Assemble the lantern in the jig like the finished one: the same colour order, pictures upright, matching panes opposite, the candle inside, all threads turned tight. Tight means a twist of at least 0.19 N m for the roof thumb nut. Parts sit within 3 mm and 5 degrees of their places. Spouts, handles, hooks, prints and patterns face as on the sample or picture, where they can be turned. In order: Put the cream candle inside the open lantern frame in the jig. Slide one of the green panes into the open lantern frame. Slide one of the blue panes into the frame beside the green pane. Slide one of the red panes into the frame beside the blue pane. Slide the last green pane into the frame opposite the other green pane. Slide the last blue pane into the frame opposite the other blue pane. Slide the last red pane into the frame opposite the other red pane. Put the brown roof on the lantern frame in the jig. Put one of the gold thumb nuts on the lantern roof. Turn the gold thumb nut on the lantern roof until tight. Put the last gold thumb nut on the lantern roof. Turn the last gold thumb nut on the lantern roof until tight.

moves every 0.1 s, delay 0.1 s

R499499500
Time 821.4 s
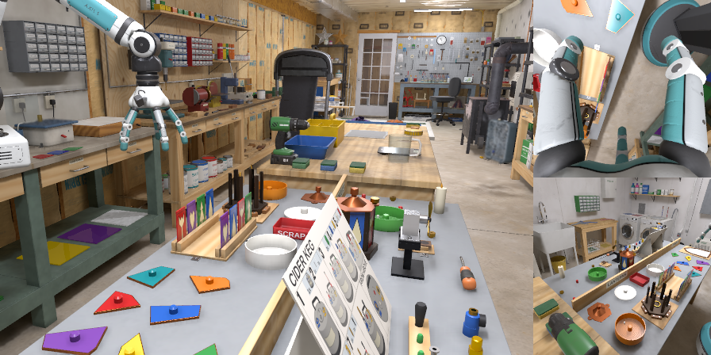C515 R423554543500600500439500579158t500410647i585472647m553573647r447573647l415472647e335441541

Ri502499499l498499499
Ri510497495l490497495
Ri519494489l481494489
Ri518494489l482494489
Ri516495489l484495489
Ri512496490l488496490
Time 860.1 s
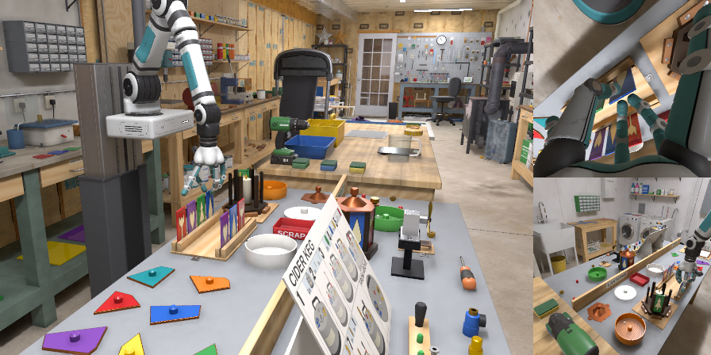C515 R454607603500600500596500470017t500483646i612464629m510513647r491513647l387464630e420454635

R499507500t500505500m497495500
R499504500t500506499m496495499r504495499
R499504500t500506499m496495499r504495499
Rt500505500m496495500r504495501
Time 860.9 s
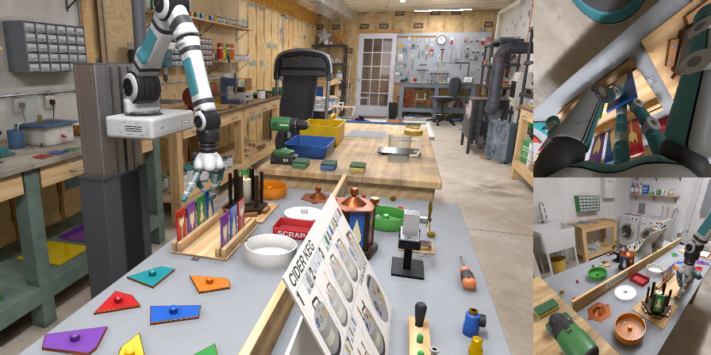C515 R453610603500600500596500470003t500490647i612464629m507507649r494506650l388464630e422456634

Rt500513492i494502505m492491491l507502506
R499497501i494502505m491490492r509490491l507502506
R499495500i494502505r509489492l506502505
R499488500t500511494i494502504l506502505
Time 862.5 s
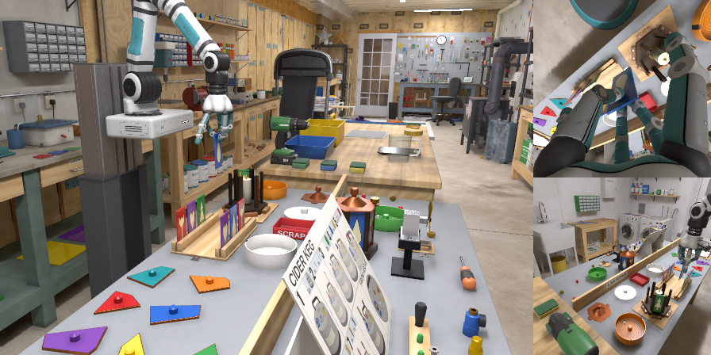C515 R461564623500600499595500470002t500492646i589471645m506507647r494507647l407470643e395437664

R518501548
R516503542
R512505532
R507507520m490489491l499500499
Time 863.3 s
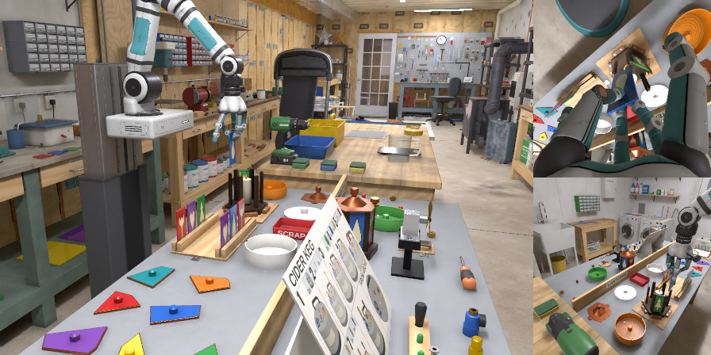C515 R470568646500600500596500471002t500492646i589471645m506507647r494507648l408470644e397437668

hold
hold
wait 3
R499504500
R498509499
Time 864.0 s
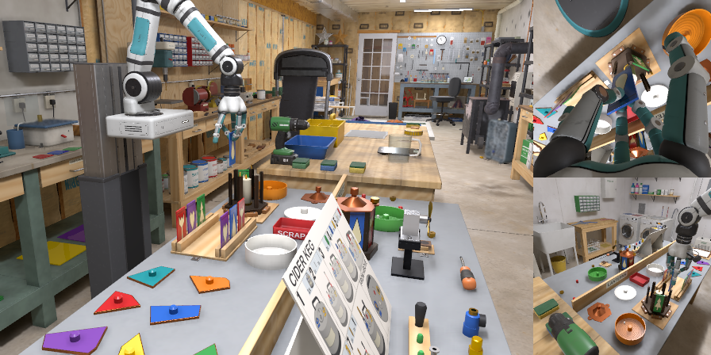C515 R470568646500600500596500471002t500492646i589471645m506507647r494507648l411471645e397437668

R498512499500500499500
R499511499
R499510499
R499509499
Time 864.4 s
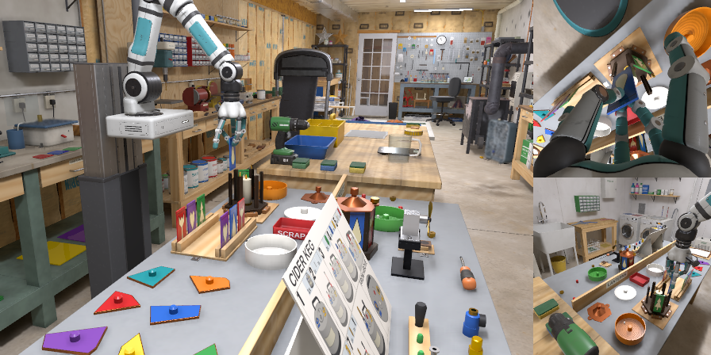C515 R470573646500600500596499471002t500492646i589471645m506507647r494507648l411471645e401438667

R499508499
R499506499
hold
hold
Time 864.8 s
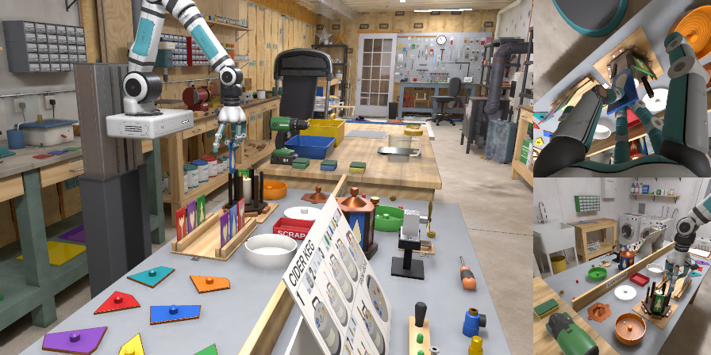C515 R470577646500600500596500471002t500492646i589471645m506507647r494507648l411471645e404439666

Rm489489490
hold
R499500500
R499506500
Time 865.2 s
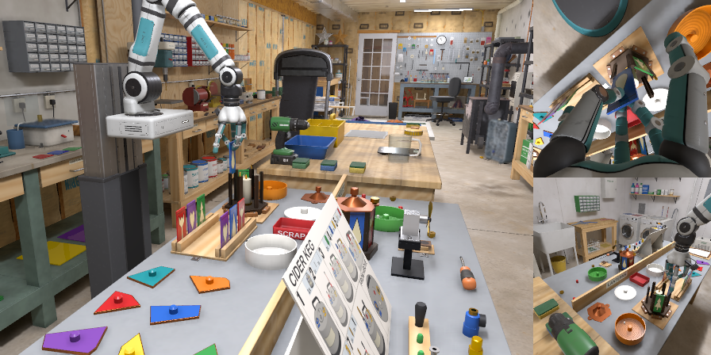C515 R470577646501600500596499471002t500492646i589471645m506507647r494507648l411471645e404439666

R498514500
R498525499
R499535499
R499541499
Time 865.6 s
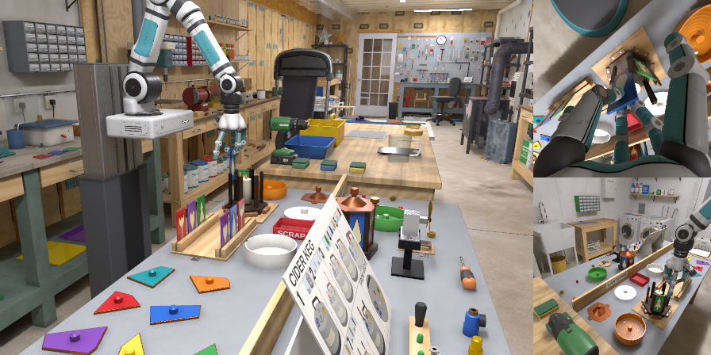C515 R470588646500600500596500471002t500492646i589471645m506507647r494507648l411471645e413442663

R499540500
R499533500
R499524500
R498514499
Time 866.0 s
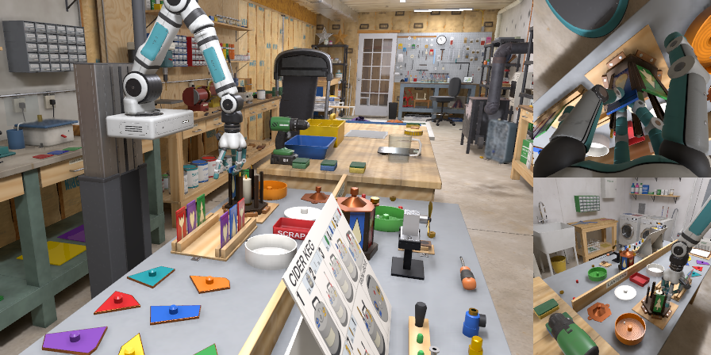C515 R470602646500600500596500471002t500492646i589471645m506507647r494507648l411471645e424448660

R498508499t499508495m492491493r507493494
R499504500t500503499m497497498r502498499
R499501500t500499500m500501500r500501500
hold
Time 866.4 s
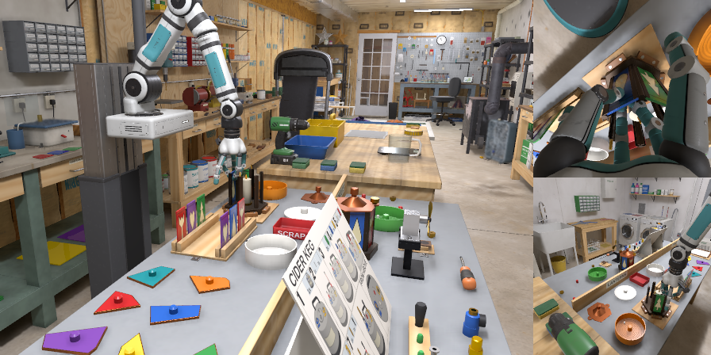C515 R470605646501600500596499471003t500492646i589471645m506508647r493508648l411471645e428450658

Rt500499499m500500499r500500499
Rm500500499r500500499
Rt500497499m501502499r498502499
Rt500493500i508498496m503505499r496505499l492497496
Rt500492501i513496492m503504500r497505500l487496492
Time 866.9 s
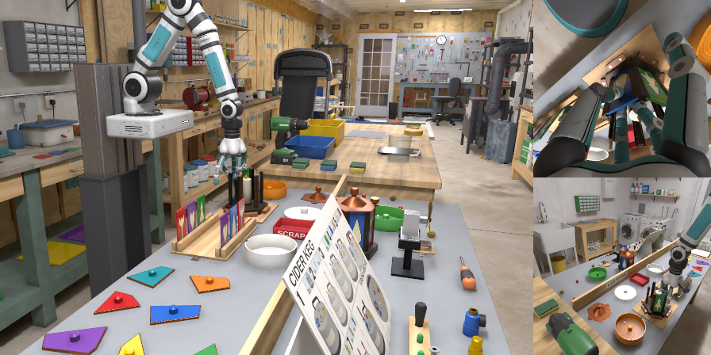C515 R470605646500600500596499471007t500490646i589471645m507509647r492509647l411471645e428450658

Rt500496501i513496492r499504500l487496492
Ri513496491l487496491
R499494500l490497493
R499486499i507498495
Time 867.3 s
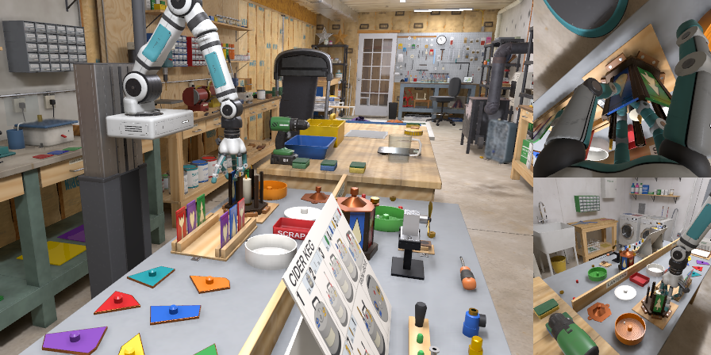C515 R470605646501600500596499471017t500483646i602467637m510513647r490514647l398467637e428450658

R498475499i505498496l494498496
R499466495i505498496l495498496
R502466483
R505473470i503499498
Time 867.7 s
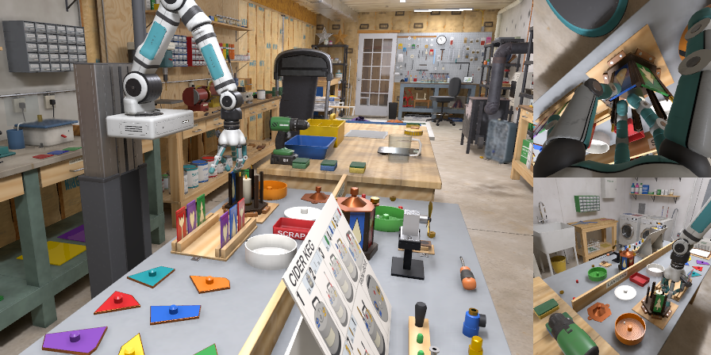C515 R470595645501600500596499471017t500483646i610464631m510513647r490514647l389464631e420445661

R506487458
R507498452
R507503450
R507503450500500500500
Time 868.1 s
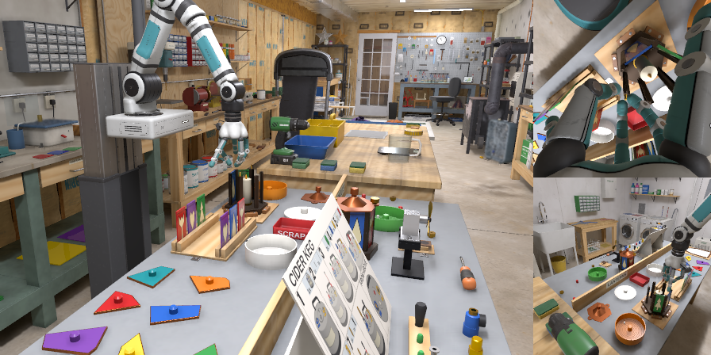C515 R473589626501600500596500471017t500483646i612464630m510513647r490514647l388463630e418446653

R507503451
R507503451
R507502451
R507502451
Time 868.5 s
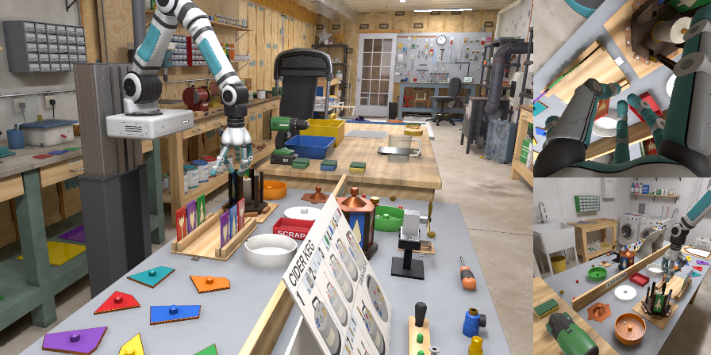C515 R477590607500600501596500471017t500483646i612464630m510513647r490514647l388463630e422451645

R507503452
R506503454
R505502462
R504501472
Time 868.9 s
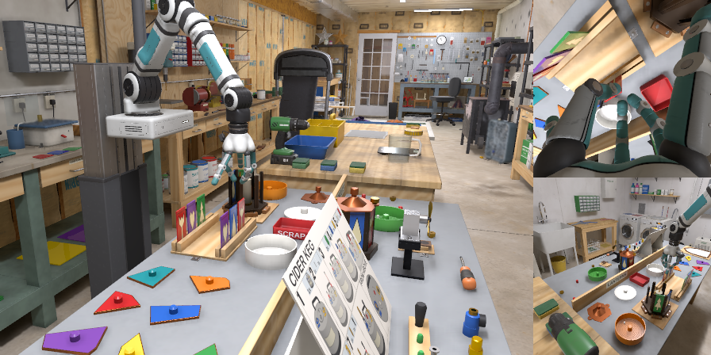C515 R481592583500600501596500471017t500483646i612464630m510513647r490514647l388463630e426460632

R502500483
R501499491
R500499497
hold
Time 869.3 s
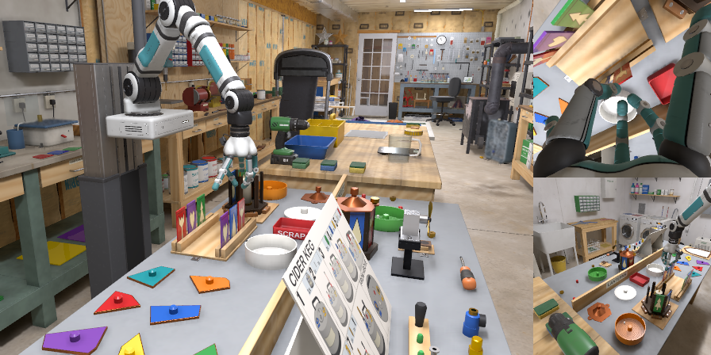C515 R482592576500600501596500471017t500483646i612464630m510513647r490514647l388463630e427462629

hold
hold
hold
R499499501
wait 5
R499506501
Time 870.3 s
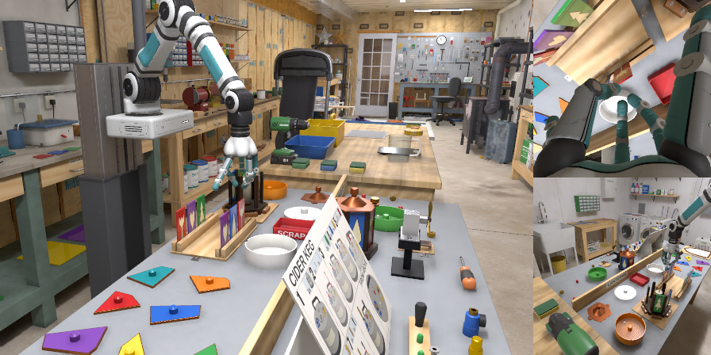C515 R482592576501600500596500471017t500483646i612464630m510513647r490514647l388463630e427462629

R500514501500501500500
R500524500
R500530500
R499528500
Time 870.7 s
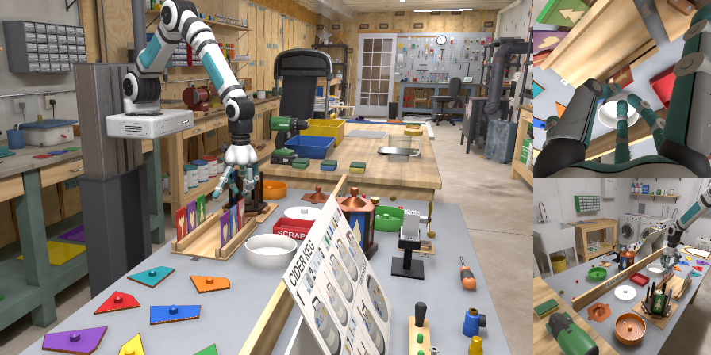C515 R482600577500600501596500470017t500483646i612464630m510513647r490514647l388463630e429465627

R499521501t500501500m499499500r501498500
R499513501t500504500m497496500r503495500
R499507501t500504500
R499505500t500504500m497496499r504495499
